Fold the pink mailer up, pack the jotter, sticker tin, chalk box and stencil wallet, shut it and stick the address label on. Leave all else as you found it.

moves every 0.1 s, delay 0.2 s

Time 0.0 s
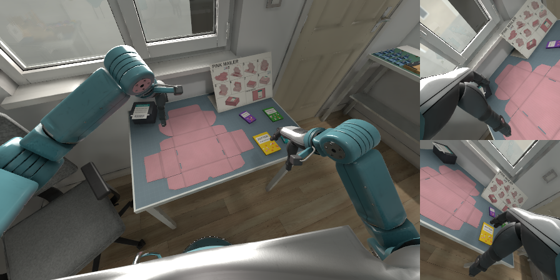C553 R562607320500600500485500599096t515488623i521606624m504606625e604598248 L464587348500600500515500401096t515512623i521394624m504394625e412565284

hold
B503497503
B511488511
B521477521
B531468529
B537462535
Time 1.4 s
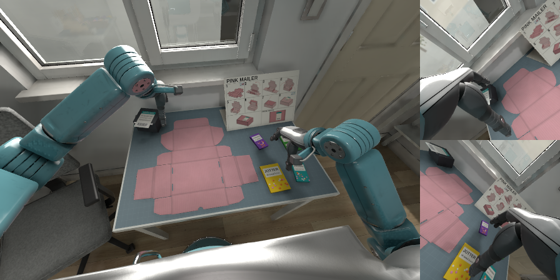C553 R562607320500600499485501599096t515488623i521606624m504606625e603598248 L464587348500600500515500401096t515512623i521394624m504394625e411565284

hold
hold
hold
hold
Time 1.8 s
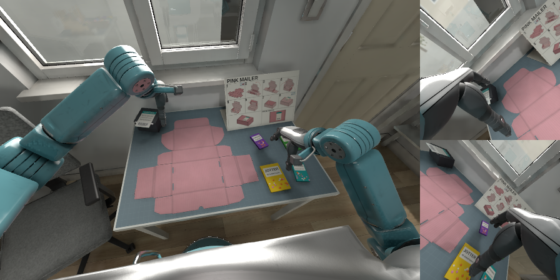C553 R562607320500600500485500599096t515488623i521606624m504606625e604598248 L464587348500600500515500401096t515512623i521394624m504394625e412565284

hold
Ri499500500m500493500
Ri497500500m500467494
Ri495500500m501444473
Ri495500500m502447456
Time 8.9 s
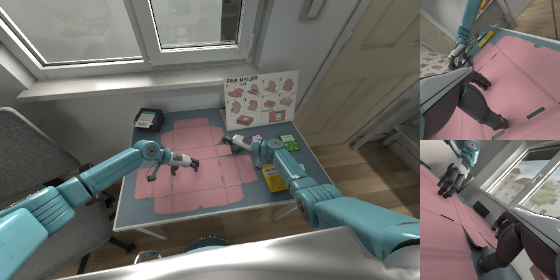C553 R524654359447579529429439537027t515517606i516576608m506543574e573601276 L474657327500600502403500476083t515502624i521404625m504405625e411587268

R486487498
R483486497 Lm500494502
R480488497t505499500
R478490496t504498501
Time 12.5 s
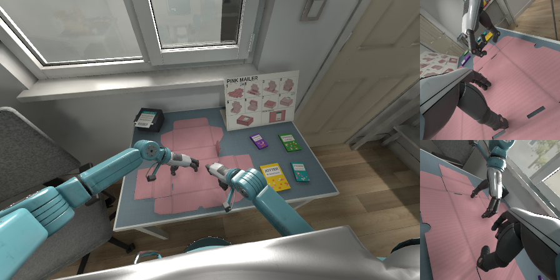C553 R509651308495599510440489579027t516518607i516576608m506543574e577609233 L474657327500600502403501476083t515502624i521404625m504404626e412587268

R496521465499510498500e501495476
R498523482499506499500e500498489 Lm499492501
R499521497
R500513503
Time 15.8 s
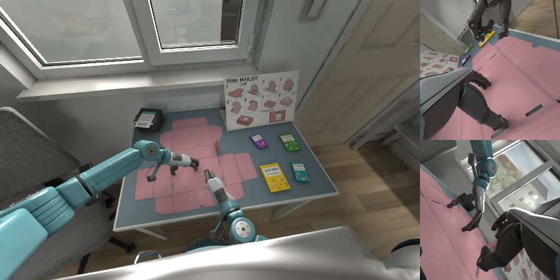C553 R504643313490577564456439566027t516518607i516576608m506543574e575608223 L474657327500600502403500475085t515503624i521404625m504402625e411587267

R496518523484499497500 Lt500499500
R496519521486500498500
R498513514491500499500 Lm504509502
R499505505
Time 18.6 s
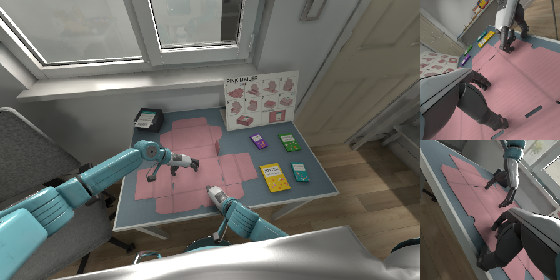C553 R508662295499600508449492586027t516518607i516576608m506543574e583607232 L474657326500600502403501476083t515502624i521404625m504404625e411587268

R500501504 Lm502505502
R499501507501500500500 Lm502505503
R499501509503500501500
R499500508507500501500
R499499507512501502500
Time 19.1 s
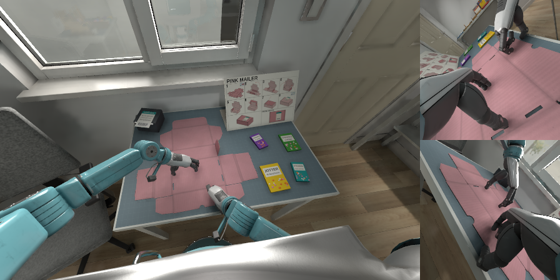C553 R508662297498600509449491586027t516518607i516576608m506543574e583608233 L474657327500600502403501476083t515502624i521404625m504404625e411587268

R499498506517501503500
R500498505519500504500t498502499
R500497505520500504500t498503499
R500496504521500504500t498504498e486495468 Lm502505501
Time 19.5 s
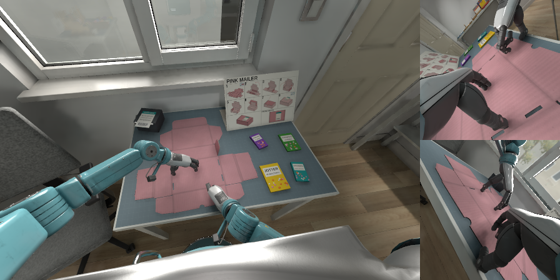C553 R508660298496596526450475583030t517515607i516576608m506543574e582606225 L474657327500600502403501476083t515502624i521404625m504404626e411587268

R499495503520500504500t497504498e486495473 Lm502504501
R499496503519499503500t497505498e493497486
R499496504518499503500t498505498
R499495505516499503500t498505498
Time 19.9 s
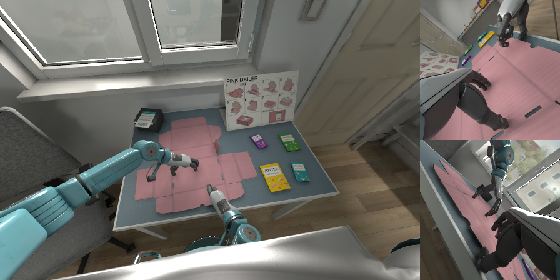C553 R508657298491586551452452573029t516516607i516576608m506543574e578604214 L474657327500600502403501475083t515502624i521404625m503405625e411587268

R499492507513499503500 Lm503503502
R498489509509499503500t499504498
R498487509506500502500t500501500
R498486508t502498501 Lm503502502
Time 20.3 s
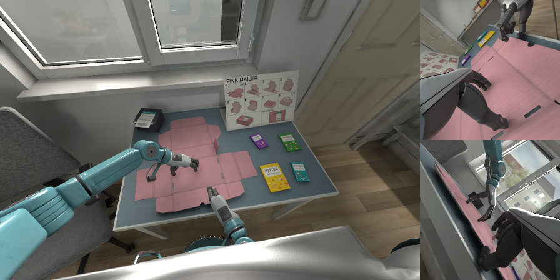C553 R508654299488574566453437562025t514520605i516576608m506543574e581604217 L474657327500600502403501475083t515502624i521404625m504405625e411587267

R498485510t502497502e494499494
R497485513t501497501 Lm503502502
R497486516
R497488520e493504506 Lm503501502
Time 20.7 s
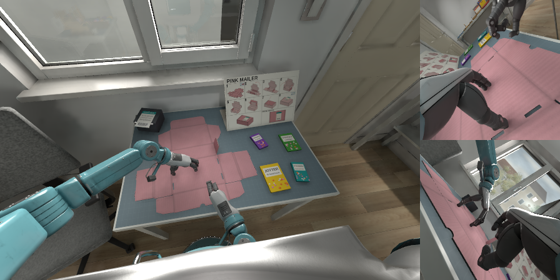C553 R507648303488572568454435560026t516519606i516576608m506543574e579604215 L474657327500600502403500475083t515502624i521404625m504405625e411587267

R496491523499500500500e496506515
R496497524494500499500e494507518
R494501524488500498500e496507525
R493506523485500497500e499508534
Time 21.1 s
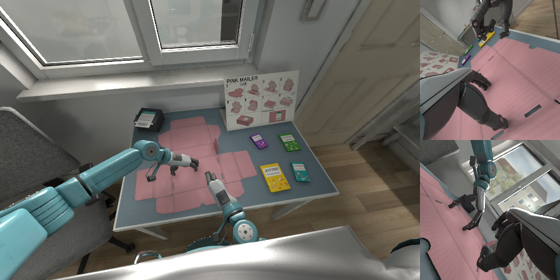C553 R505643312488573567454436561027t516517607i516576608m506543574e576607220 L474657327500600502403500475083t515502624i521404625m504405625e411587267

R494512523485499497500e502507541 Lm503501502
R495518523485499497500
R495519523485500498500 Lm503500502
R497515517489500498500
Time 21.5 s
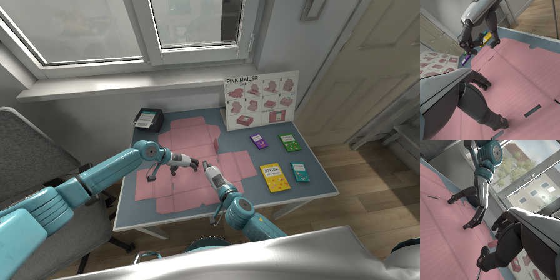C553 R503647321491585551452451573028t516517607i516576608m506543574e576609236 L474657327500600502403501475083t515502624i521404625m504405625e411587267

R499507508
R500503501498500500500
hold
hold
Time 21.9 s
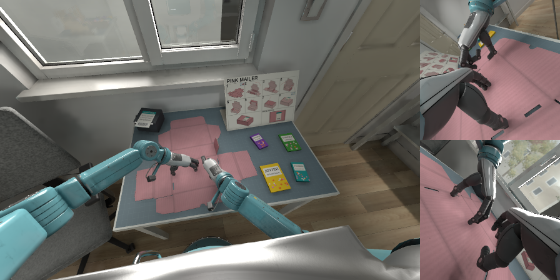C553 R502652326493591540450462578028t516517607i516576608m506543574e575610244 L474657327500600502403501475083t515502624i521404625m504405625e411587267

R500499497 Lm503500503
R504495482496499499500
R508491465493498499500
R510490456491498498500 Lm503499502
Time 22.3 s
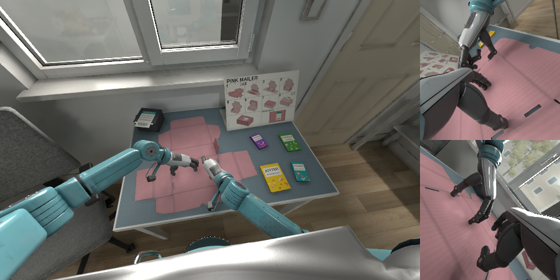C553 R502652325493592539451463578028t516517607i516576608m506543574e577609242 L474657327500600502403501475083t515502624i521404625m504405625e411587267

R510492455490498498500
R509502460487499497500
R508513467486500497500e510496494 Lm502499502
R506522477487500497500e505498499
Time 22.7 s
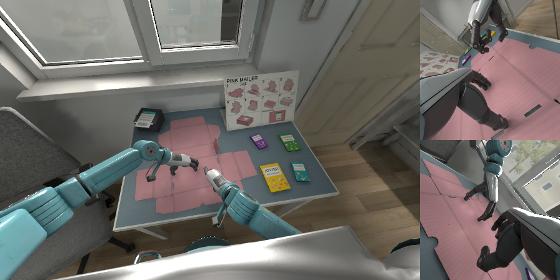C553 R507648306494596526447475581028t516517607i516576608m506543574e584607234 L474657327500600502403501475083t515502624i521404625m504404626e411587267

R504527486489500498500
R502526495
R500520502
R500512503
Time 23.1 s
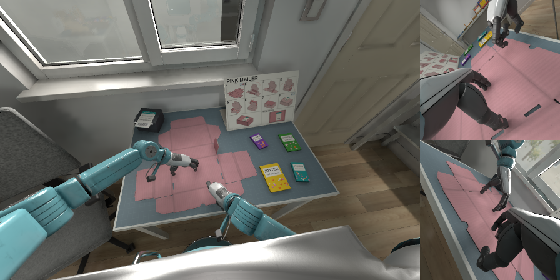C553 R509658296498600509447491584028t516517607i516576608m506543574e585607234 L474657327500600502403501475083t515502624i521404625m504404626e411587267

hold
R500501501 Lm502498501
hold
hold
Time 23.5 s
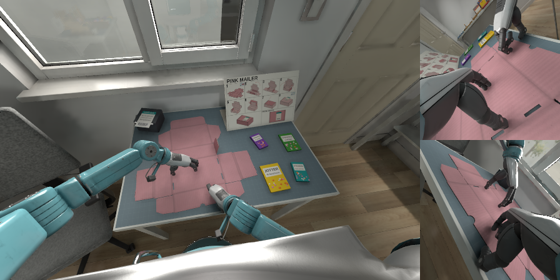C553 R509662297498600509447491584028t516517606i516576608m506543574e585607234 L474657327500600502403501475083t515502624i521404625m504404625e411587267

R499501504 L498512494
R499501507 L497512495
R498501509502500500500t501501500
R498500509506500501500
R499499507512500503500 Lm502500502
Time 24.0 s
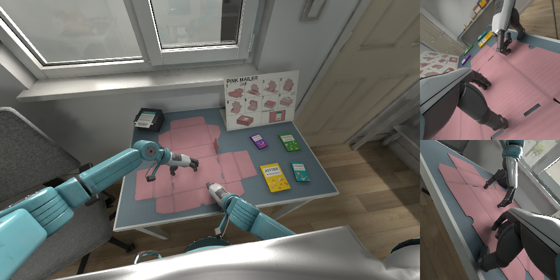C553 R508662299498600510447491584028t516517607i516576608m506543574e584607236 L474657327500600502403500476084t515502624i521404625m504403625e411587268

R499498506517500504500
R498497505520500504500t499503499
R498496506521500505500t498504499
R499495505521500505500e483495465 Lm503500503
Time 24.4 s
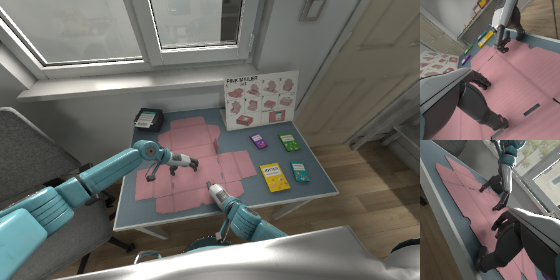C553 R508660300494595529448472580030t518515607i516576608m506543574e583607227 L473657327500600502403500475084t515502624i521404625m504403625e411587268

R499495504520500505500t498505498e479495466
R499496503518500504500e480495474
R499498503515499503500t498506498e492498490 Lm504501502
R499497505513499503500t498505498
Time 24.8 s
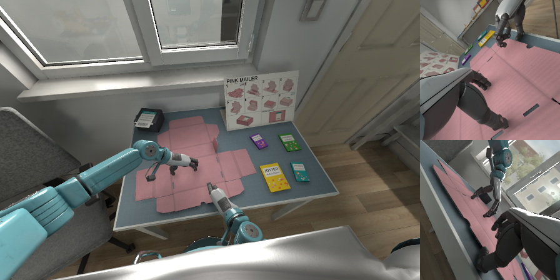C553 R508657301489584553450449570029t516516607i516576608m506543574e577604213 L473657327500600503403500475084t515502624i521404625m503403626e411587268

R499494507513500503500
R498491509511500503500t500504498
R498487510508499503500
R498487508t501500500
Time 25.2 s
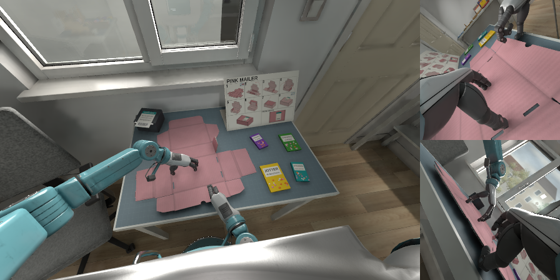C553 R508654301487574565452437561025t515520606i516576608m506543574e580604216 L473657327500600503403501475083t515502624i521404625m504403625e411587268

R498485509t501497501
R497485512501500500500 Lm503502502
R497486514
R497487517e494503506
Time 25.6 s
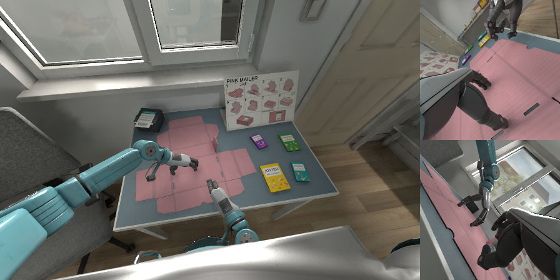C553 R507648305485572568452435559026t516519606i516576608m506543574e579605216 L474657327500600502403501475084t515502624i521404625m505403625e411587268

R495489520e498505514 Lm502502502
R495494523497501499500e497507518
R495499522492501499500e495507520
R494501521488500498500
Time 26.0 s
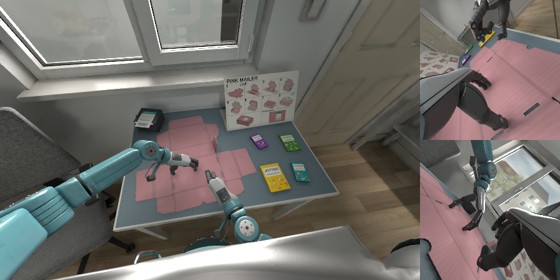C553 R505644313486573567452436560026t516518606i516576608m506543574e577607220 L474657327500600502403501475083t515502624i521404625m505403625e411587268

R493507522486499497500
R493514523485499497500 Lm502503501
R495518523485499497500
R495519522486500497500
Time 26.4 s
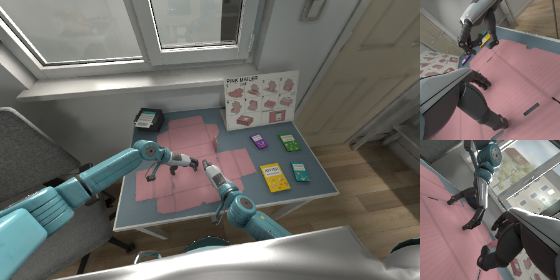C553 R503647322489584552450450570026t516518606i516576608m506543574e578609236 L474657327500600502403501475083t515502624i521404625m504403625e411587268

R497513515490500498500 Lm502503502
R498506506
hold
R500500500
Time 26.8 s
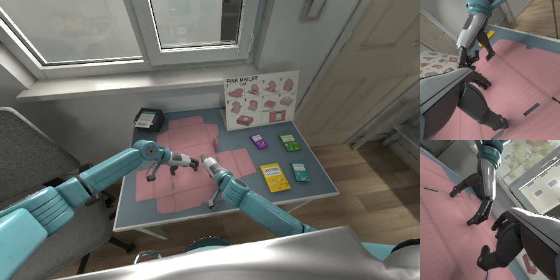C553 R502652328491591540448462577026t516518606i516576608m506543574e577609248 L474657327500600502403500476083t515502624i521404625m504403625e411587268

R500499499 Lm502503503
R504496485497499499500
R509492468493498498500
R512491457491498498500
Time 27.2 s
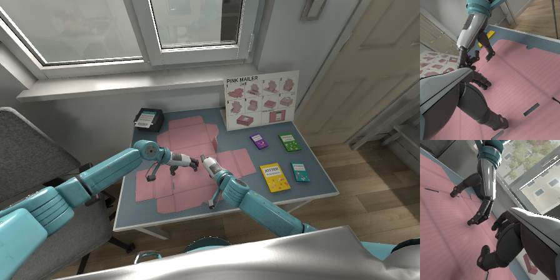C553 R502652325492592539448463577026t516518606i516576608m506543574e579609247 L474657327500600502403501476083t515502624i521404625m504404625e411587268

R512492455490498498500e522494483 Lm502503502
R510499460488499497500e517494489
R510510466486499496500
R508520475487500497500
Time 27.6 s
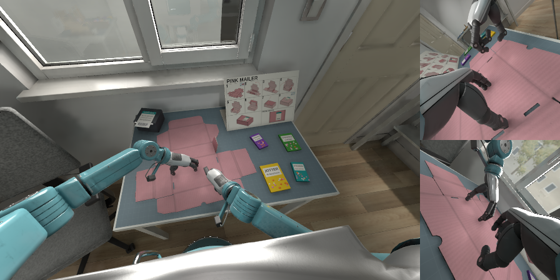C553 R507649307494597525445476580026t516518606i516576608m506543574e588606240 L474657327500600502403501476083t515502624i521404625m504404625e411587268

R505527484489500497500
R502527493493500498500 Lm501503502
R500522501497500499500
R500514503
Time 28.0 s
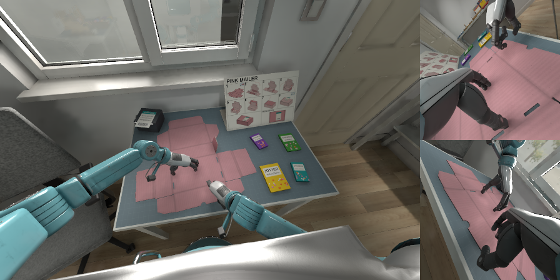C553 R510659298498600510444491582026t516518606i516576608m506543574e588606239 L474657327500600502403501476083t515502624i521404625m504404625e411587268

hold
Lm502503502
Rt500499501
hold
R497494497500501500500 L498506496
R493486492500502500500 L499498498
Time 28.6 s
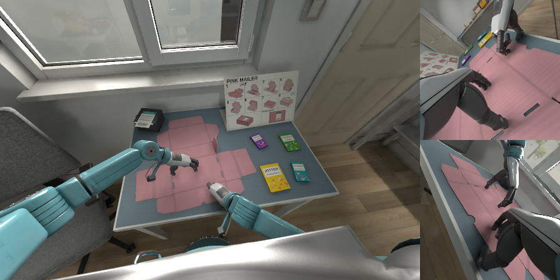C553 R510662299498600509444492582027t516518606i516576608m506543574e588606239 L474657327500600502403501476083t515502624i521404625m504404625e411587268

R482483484500505500500 L507491502
R472486477500508500500 L517486507
R476491481500507500500 L529485512m499499499
R489496492 L535489514m499498498
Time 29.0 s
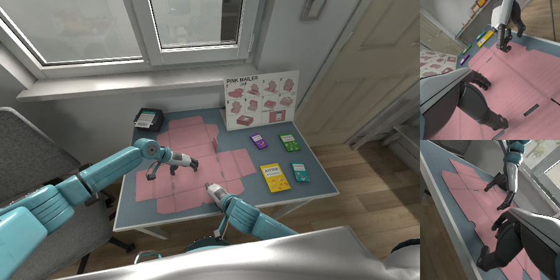C553 R504657294499600509448492585027t516517607i516576608m506543574e580608232 L476655327497600500403497476082t515502624i521404625m506406627e413586270

L528494511
L512497505m499498499
hold
hold
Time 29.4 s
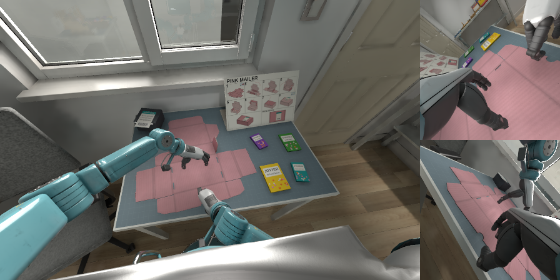C553 R500655290499600509452492587027t516517607i516576608m506543574e577609230 L487651332496600499403496477083t515502624i521404625m505405625e422585275

hold
hold
B501498503
B504488515
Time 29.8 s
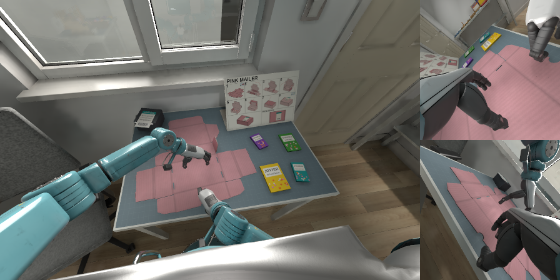C553 R500655290499600509452492587027t516517607i516576608m506543574e577609230 L487651332496600499403496477083t515502624i521404625m504404625e422585276

B508476530
B510471537
B509476530
B504489514
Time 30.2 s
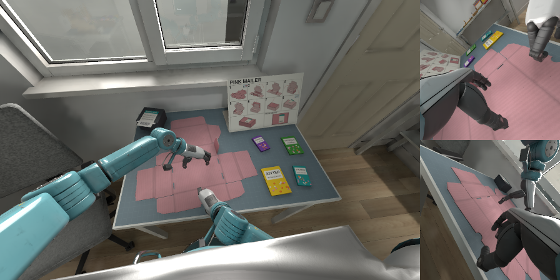C553 R500655290499600509452492587027t516517607i516576608m506543574e578609232 L487651332496600499403496477083t515502624i521404625m504404625e422585275

R498500499
L499500499
hold
hold
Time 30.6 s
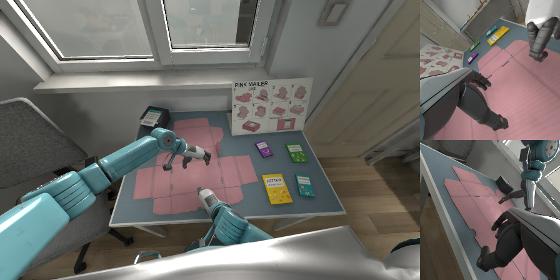C553 R500655290499600509452492587027t516517607i516576608m506543574e577609230 L487651332496600499403496477083t515502624i521404625m504404625e422585276

hold
R500501500 L500502500
R500510502 L500513500
R500518504 L500523500
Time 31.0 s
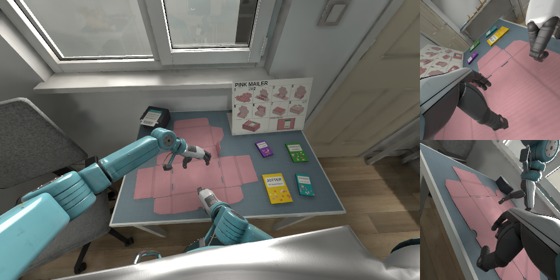C553 R500655290499600509452492587027t516517607i516576608m506543574e577609230 L487651332496600499403496477083t515502624i521404625m504404625e422585276

R499517504 L498523498
R499512504 L496516496
L495513495
hold
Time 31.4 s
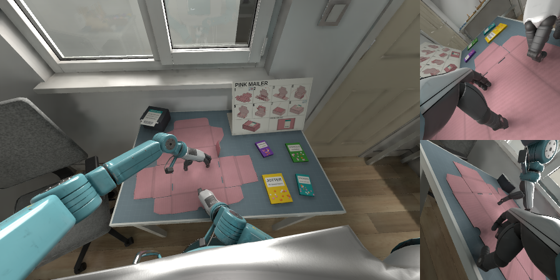C553 R500661292499600509452492587027t516517607i516576608m506543574e576609231 L487657332497600500403497477083t515502624i521404625m504405624e424587274

L496512496m500500502
hold
Rt500500499 Li501502501
R500501504 Lm500500503
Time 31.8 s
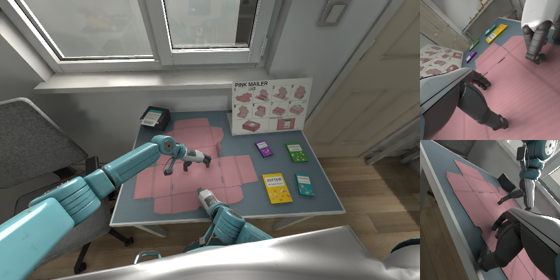C553 R500662292499600509452492587027t516517607i516576608m506543574e576609232 L487658332500600501403500476084t515502624i521403625m504404624e424588274

R500502507 L497512495
R499501508503500501500 L497512495m501500503
R499500508506500501500 Li501502500
R500499506512500502500
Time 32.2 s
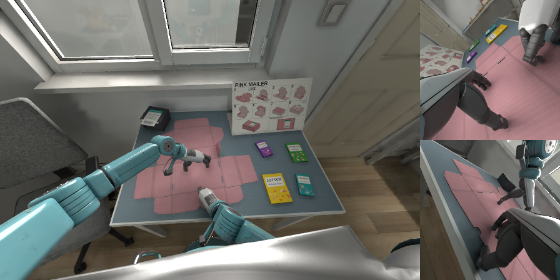C553 R499662294499599510452490587027t516517606i516576608m506543574e576609232 L487658332500600502403500476083t515502624i521404626m503404625e423588274

R500498505517501503500
R500498504519500503500
R500497504520500503500t498503499e499496482 Li499499500
R500496505520500503500e501497488
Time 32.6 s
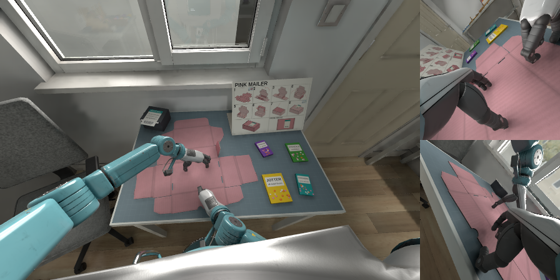C553 R499660295496595530453472584029t517515607i516576608m506543574e576608226 L487657332500600502403500476083t515502624i522406626m503404625e423588274

R500496505520500503500t497504499e501498493 Lm503501502
R500496505520500503500t497505498
R500496505519499503500
R500495507516499503500t497506498
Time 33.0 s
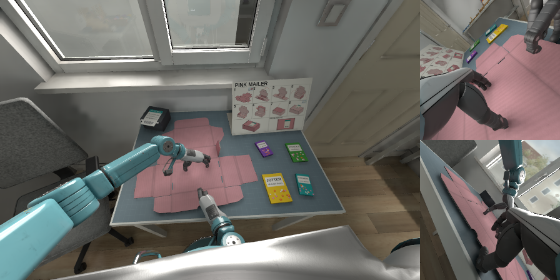C553 R499657295493584553455450574030t517515608i516576608m506543574e576607220 L487658332500600502403500475083t515502624i521404626m503403625e423588274

R500493509513500503500t497505498
R500490511510500502500t497505498 Lm504502502
R500488511507500501500
R500490511 Lm504503502
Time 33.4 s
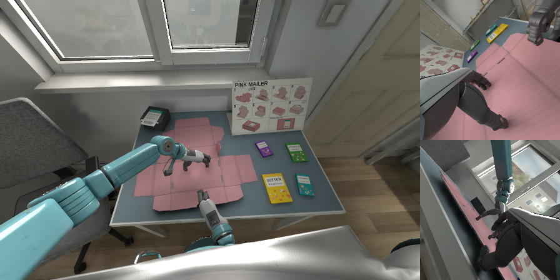C553 R499654295490574566456437564027t517518606i516576608m506543574e578607222 L487657332500600502403501475084t515502624i521404626m503402625e423588274

Rt500499501
Rt501497502 Lm504504503
Rt502496502
R500501500499500500500
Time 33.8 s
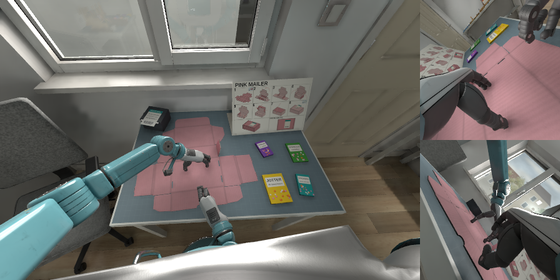C553 R499651298490572569456435562025t515520606i516576608m506543574e578607223 L487658332500600502403501475084t515502624i521404626m504402625e423588273

R500503498492500499500t501499500 Lm503504502
R500505497485501498500
R500506496481501498500e496499493 Lm503505501
R499506496480501497500e500501503 L497513493
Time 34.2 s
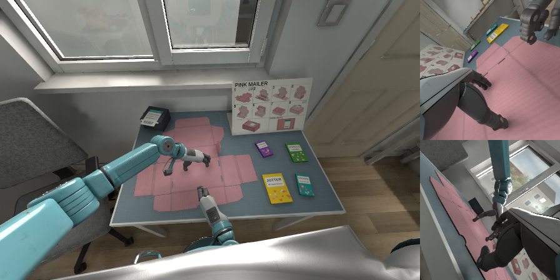C553 R499653297492579561456443569027t516517607i516576608m506543574e576607220 L487657332500600502403501475084t515502624i521404626m504403626e423588273

R499507496480500497500e499503509
R499508496480500497500e498504511
R499510498480501497500e497504515
R499511500481501498500 Lm503506502
